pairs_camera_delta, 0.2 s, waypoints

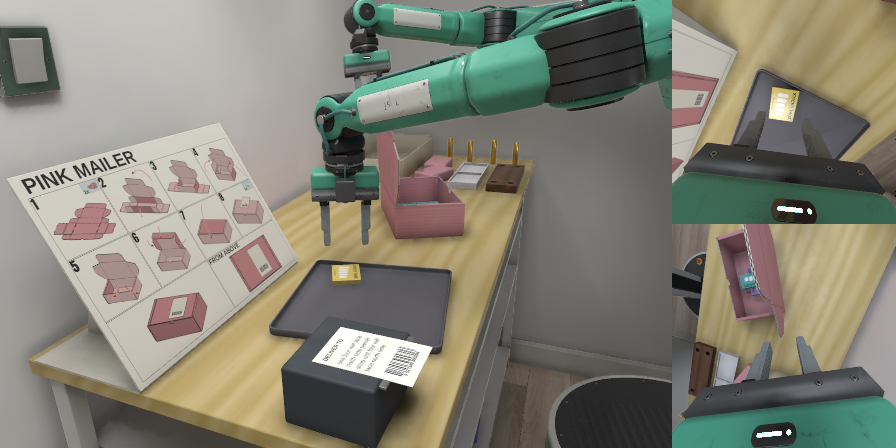R 87 -297 1268, 12 99 9, -99 12 -1, 36. L 18 23 893, 3 94 35, 100 -3 0, 54. Base. Camera 407, -4 -94 -34

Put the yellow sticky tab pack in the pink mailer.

R: position x=+0 y=+0 z=+0 | L: position x=-1 y=+17 z=+7 rotation rx=+0.0 ry=-0.4 rz=-0.2 grip=+12 | base forward=+0 left=+0 turn_left=+0.0
